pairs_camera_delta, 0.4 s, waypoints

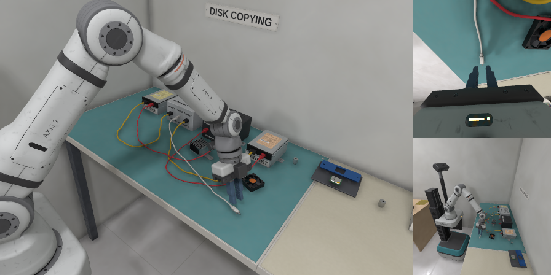R 86 175 817, 16 94 29, 77 -30 56, 17. Base. Camera 637, 7 -84 -54

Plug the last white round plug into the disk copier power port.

position x=-2 y=+29 z=+21 rotation rx=-0.1 ry=+0.3 rz=+0.1
